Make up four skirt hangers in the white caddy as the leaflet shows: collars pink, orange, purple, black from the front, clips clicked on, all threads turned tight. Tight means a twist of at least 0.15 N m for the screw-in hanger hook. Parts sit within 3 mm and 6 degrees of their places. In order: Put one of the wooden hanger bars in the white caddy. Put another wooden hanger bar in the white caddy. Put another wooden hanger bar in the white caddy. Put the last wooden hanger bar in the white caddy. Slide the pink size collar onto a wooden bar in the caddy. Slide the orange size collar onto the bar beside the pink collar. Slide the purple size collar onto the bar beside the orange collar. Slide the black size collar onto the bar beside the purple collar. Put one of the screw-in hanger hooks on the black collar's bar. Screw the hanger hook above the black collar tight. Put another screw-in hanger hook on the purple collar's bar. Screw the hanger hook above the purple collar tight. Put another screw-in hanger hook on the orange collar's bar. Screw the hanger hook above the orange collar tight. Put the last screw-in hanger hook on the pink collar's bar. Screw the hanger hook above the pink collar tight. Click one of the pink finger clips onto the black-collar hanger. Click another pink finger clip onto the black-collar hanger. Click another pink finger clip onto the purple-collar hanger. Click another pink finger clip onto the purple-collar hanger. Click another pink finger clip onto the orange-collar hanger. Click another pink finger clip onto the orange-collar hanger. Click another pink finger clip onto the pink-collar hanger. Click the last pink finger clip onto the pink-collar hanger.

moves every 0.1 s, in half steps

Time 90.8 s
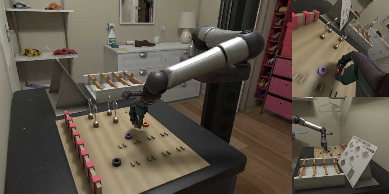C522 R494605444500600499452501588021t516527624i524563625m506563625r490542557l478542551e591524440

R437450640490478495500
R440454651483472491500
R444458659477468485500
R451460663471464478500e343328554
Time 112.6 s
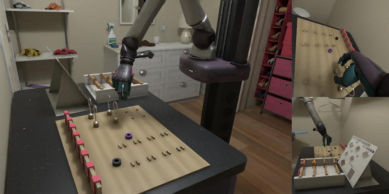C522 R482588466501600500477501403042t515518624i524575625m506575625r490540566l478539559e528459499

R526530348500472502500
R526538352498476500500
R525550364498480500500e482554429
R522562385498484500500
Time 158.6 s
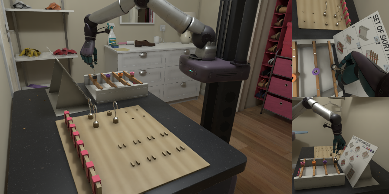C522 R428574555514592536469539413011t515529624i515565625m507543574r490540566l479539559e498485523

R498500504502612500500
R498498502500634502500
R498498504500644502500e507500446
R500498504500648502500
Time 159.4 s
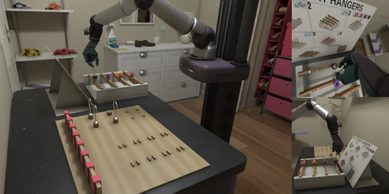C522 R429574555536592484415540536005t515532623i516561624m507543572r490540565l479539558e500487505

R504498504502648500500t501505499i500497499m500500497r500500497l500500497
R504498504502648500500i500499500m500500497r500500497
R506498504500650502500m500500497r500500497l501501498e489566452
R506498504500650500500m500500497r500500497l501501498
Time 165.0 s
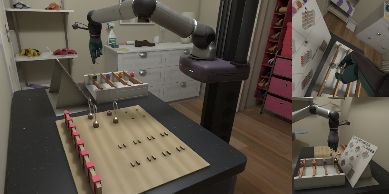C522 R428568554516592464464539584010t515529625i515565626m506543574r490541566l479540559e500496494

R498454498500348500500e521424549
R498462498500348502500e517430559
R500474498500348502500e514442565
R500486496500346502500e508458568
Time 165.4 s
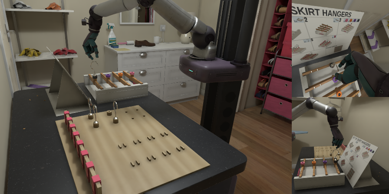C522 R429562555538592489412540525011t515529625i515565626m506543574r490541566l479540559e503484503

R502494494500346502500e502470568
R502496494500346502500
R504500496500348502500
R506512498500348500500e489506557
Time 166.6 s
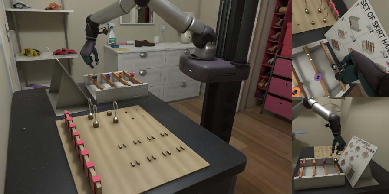C522 R429575555526592530440539430011t515528625i515565626m506543574r490541566l479540559e499484519

R498500504500650502500
R498498504500652502500
R500498506500652500500t500501499i499500499e502522430
R502498506500652500500
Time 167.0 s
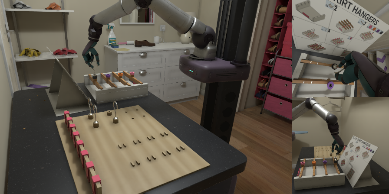C522 R429575555540592499408540502010t515529624i515564625m506543574r490541566l479540559e500485510

R502498506500652500500
R502498506502652502500t501501500i500501500e496550428
R504498506502654500500
R506498506502654500500e491568442
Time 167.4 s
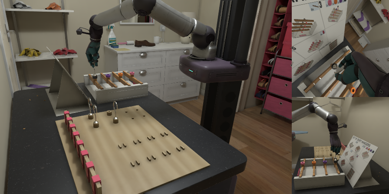C522 R429575554524592469444539573010t515529624i515564625m506543574r490541566l479540559e500492498

R506498504500654500500i499501500
R506500504500652500500
R506500502500648500500e483560489
R506500502500632500500i499501501
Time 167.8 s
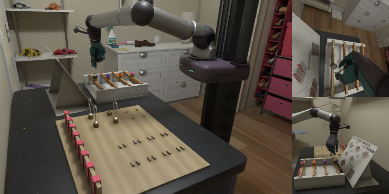C522 R428575554491592462520539590010t515529624i515564625m506543574r490541566l479540559e498502492

R504500500500604500500
R502498502500540500500
R502498502500474498500
R498484502500414500500e510472497
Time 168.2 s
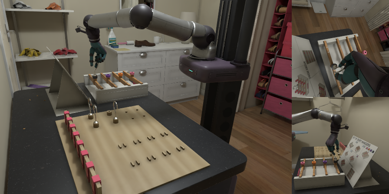C522 R428574554485592464536539585010t515529624i515566626m506543574r490541566l479540559e497505492

R498470502500376500500t501500500i500500499e516452501
R496458500500356500500i500499499e519438511
R498454500500350500500t500499500e521426523
R498454500502348500500e520424537
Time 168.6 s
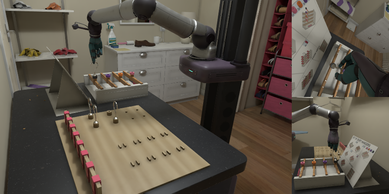C522 R428568554516592464463540584010t516529624i515565625m506543574r490541566l479540559e500496494

R498456498502348500500t499500500e519424549
R498464496502348502500e517432557
R500474496500348502500e512442565
R500486496500348502500e506458568
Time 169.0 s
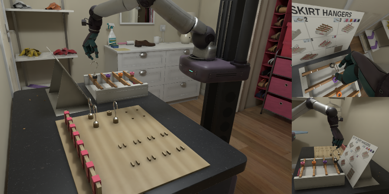C522 R429563554538592490412539525010t515529624i515565625m506543574r490541566l479540559e503484503

R502492496500346500500e500470570
R502496496500346500500e496482568
R504500496500348500500
R506512498498348500500
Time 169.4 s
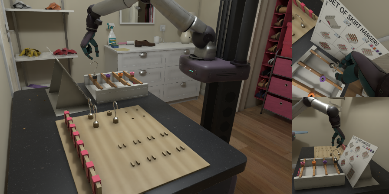C522 R429562555532592524425540447010t515529624i515565625m506543574r490541566l479540559e502480514

R506526498498352500500e485518549
R506544498498368500500e480530535
R506556498498392502500e477534523
R504544500498432500500
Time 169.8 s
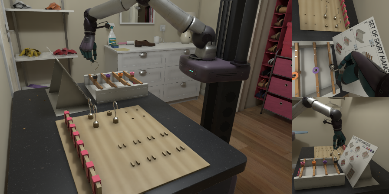C522 R428568554507592538481539410005t515529624i517555622m506543574r490541566l479540559e500483521

R506536506i499508503
R505526510500490498500i498511504
Ri499503501
Ri499500500
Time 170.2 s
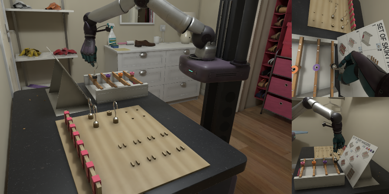C522 R428572555505592539489539409010t515529624i515566626m506543574r490541566l479540559e498485522

Ri500499500
hold
hold
hold
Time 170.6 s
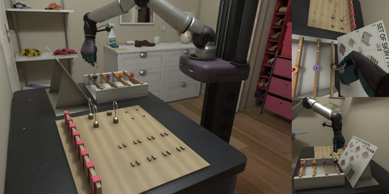C522 R428572555505592539489539409010t515529624i515565626m506543574r490541566l479540559e499485522

hold
hold
R502500500500506500500
R500510500500528500500
R498520500500560500500
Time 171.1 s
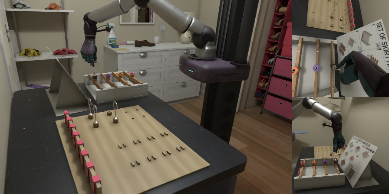C522 R428572555507592538485539409010t515529624i515565626m506543574r490541566l479540559e499485522

R498520502500598500500
R498512502500626500500e504500464
R498502504500644500500e505500450
R498498502500650502500
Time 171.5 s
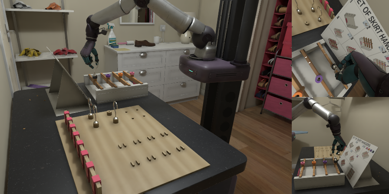C522 R429575555529592526433539437010t514529624i515565626m506543574r490541566l479540559e499485517

R498498504502652502500t501500500
R500498506502652502500e504516432
R500498506500652500500i500500499
R502498506500652500500e498544426
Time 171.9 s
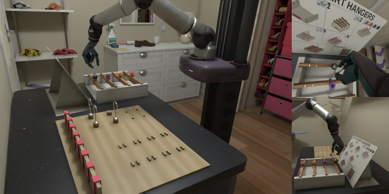C522 R429575555539592495409539513010t515529624i515564626m506543574r490541566l479540559e500487506

R504498506500652500500
R504498504502652500500t501500500e494562432
R506498504502652500500
R506498504502652500500e490566458
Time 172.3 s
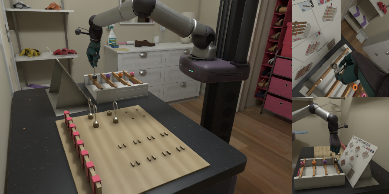C522 R428575554521592467452539578010t515529624i515564625m506543574r490541566l479540559e499496495

R506498504500652500500
R506498502500650500500e485558489
R506500502500632500500i499501501
R506500500500604500500
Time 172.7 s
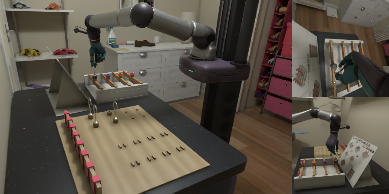C522 R428575554488592463528539588011t515528624i515565625m506543574r490541566l479540559e497505492

R502500502500540500500
R500496502500476500500t502501500
R498484504500414500500e510472497
R498470502500376500500e514454501
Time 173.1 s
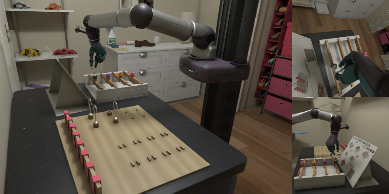C522 R428574554487592463530539587011t516529624i515566626m506543574r490541566l479540559e497504492

R496460500500356500500t499500500i500499499e519440509
R498454500500350500500e519428523
R498454498500348500500e520424535
R498454498502348500500e519424547
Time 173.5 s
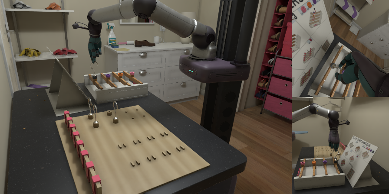C522 R428567554520592466454540580010t515529624i515564625m506543574r490541566l479540559e500493495

R498464496502348502500e515432557
R500474498500348502500e511444563
R502486496500346502500
R502492496500346502500
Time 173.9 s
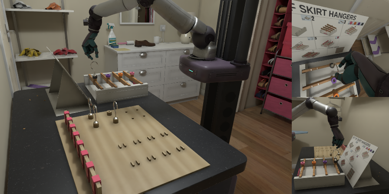C522 R429563554539592494409540515010t515529624i515564625m506543574r490541566l479540559e503483505

R502496496500346502500e498482568
R504500496500348500500
R504512496500348500500
R506526498500352500500e483518549
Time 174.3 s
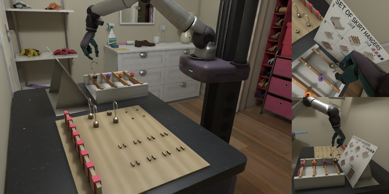C522 R428563555529592527432540439010t515529624i515564625m506543574r490541566l479540559e502480516

R506546500498368500500e478528537
R506558500498398500500e477534523
R502556500498460500500
R502556504500526500500i499507503
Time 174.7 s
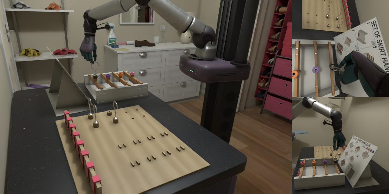C522 R428571555508592538481539410009t515529624i515562624m506543574r490541566l479540559e499485521

R498532506500588500500
R500512502500624500500e504498466
R500500504500644500500e505498452
R498498504500650502500
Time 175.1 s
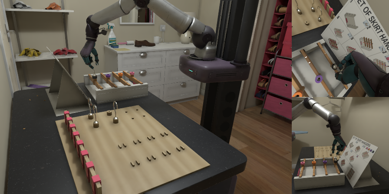C522 R429575555529592527433540437011t514529624i515565626m506543574r490541566l479540559e499485517

R498498506500652502500i500500499
R500498506500652502500e504520430
R500498506502652500500
R502498506502652500500i499500500
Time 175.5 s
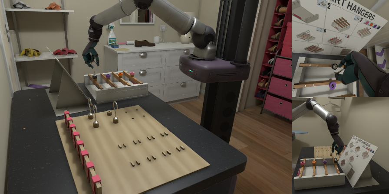C522 R429575555539592494409539512010t515528624i516564625m506543574r490541566l479540559e500487506

R502498506502652500500e496552430
R504498506500652502500
R504498504500652502500i499501501e491566446
R506498504500654500500t501501500
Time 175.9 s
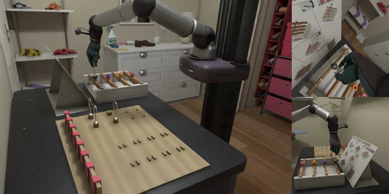C522 R428575554520592466452539578010t514528624i515564625m506543574r490541566l479540559e499496495

R506500504500654500500
R506500502500650500500i499501500e483556491
R508500502500632500500
R506500500500602498500
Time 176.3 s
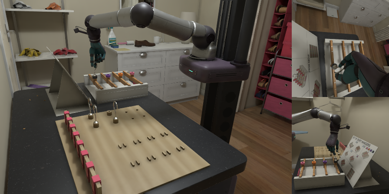C522 R428575554487592463528539588010t515529624i515565626m506543574r490541566l479540559e497505492

R504500502500540498500
R500498502500474498500e500498502
R498484502500414500500
R496470502500376500500i500500499e514454501
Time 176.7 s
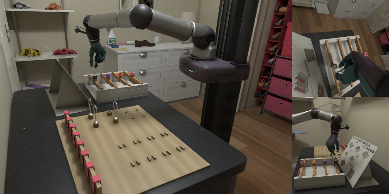C522 R428575554487592463530539587010t515529624i515565626m506543574r490541566l479540559e497505492

R496458500500356500500e519436509
R498454500500350500500e519430521
R498454498500348500500i500500501e520424535
R498456498500348500500e521424547
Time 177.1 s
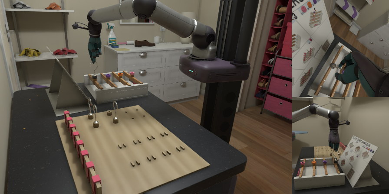C522 R428568554520592466454540580010t515529624i515565625m506543574r490541566l479540559e500493495

R498464498500348502500e515432557
R500474498500348502500e511444563
R502486496500348502500e508456566
R502492494500346502500e502470568
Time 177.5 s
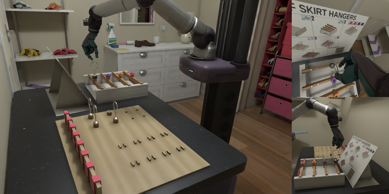C522 R429563554539592494409540515010t515529624i515565626m506543574r490541566l479540559e502483505

R502496496500346502500e498480566
R504500496500348502500
R506512498500348500500
R506526498500352500500e483518549
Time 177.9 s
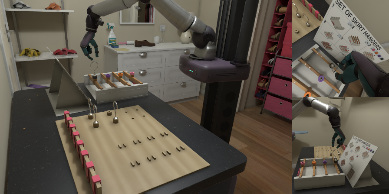C522 R428563555529592527431540439010t515529624i515565626m506543574r490541566l479540559e502480516

R506546498500368500500e478530537
R504556500498394500500e477536525
R506546502498432500500
Ri499510502
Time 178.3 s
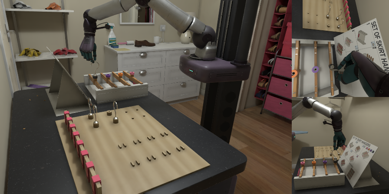C522 R428570554506592539484539409008t515529624i516561625m506543574r490541566l479540559e499485521

hold
R502500500i500501500
hold
hold
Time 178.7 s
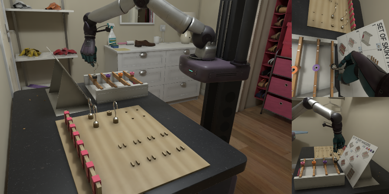C522 R428572555505592539488539409010t515529624i515565626m506543574r490541566l479540559e498485521

R502498500
hold
hold
hold
hold
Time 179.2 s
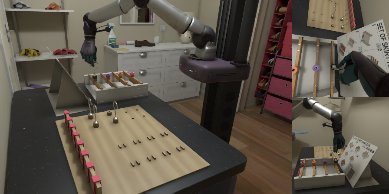C522 R428572555505592539488539409010t515529624i515565626m506543574r490541566l479540559e498485521

R500510502500528500500
R500520502500560500500
R498520502500600500500
R498512502500626500500e504500464
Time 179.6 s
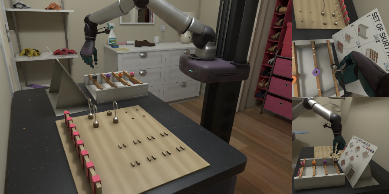C522 R428575555516592536463539416010t515529624i515565626m506543574r490541566l479540559e498486520

R498502504502644502500e505500450
R498498504502650502500
R500498504500652502500
R500498504500652502500e502518432
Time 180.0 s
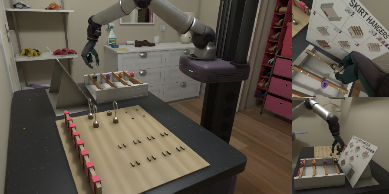C522 R429575555538592512412539472010t515529624i516565626m506543574r490541566l479540559e499486512

R502498506500652500500i499500500
R502498506500652500500t500499500e498544424
R504498506500652500500
R504498504502652502500e494562434
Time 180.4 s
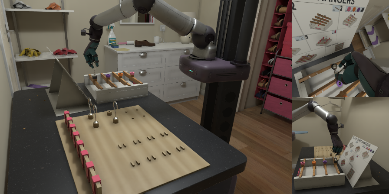C522 R429575554533592478423540550011t515528624i515565626m506543574r490541566l479540559e499491500

R504498504502652500500
R506498504500652500500e490566460
R506498504500654500500t501501500i500499499
R506500502500650500500
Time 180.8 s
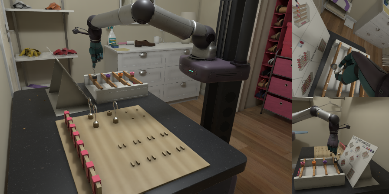C522 R428575554504592461490539591011t514528624i515565625m506543574r490541566l479540559e498501492

R506500500500632500500e486546501
R506500500500602500500
R504500502500540500500
R500496504500476500500
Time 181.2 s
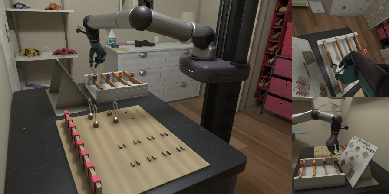C522 R428575554480592466545539580010t515528625i515564625m506543574r490541566l479540559e496507492

R498484504500414500500e508470500
R496470502500376500500i500501501e514452501
R498460500500356500500e519436509
R498454498502350500500e519428521
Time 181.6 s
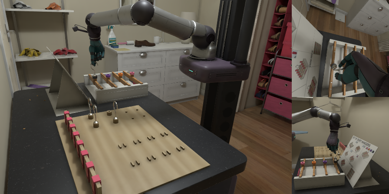C522 R428572554503592461492540592010t515529624i515565626m506543574r490541566l479540559e498500493

R498452500502348500500e520424535
R498454498502348500500e519426547
R498464498500348500500e515432557
R500476496500348502500e511442563
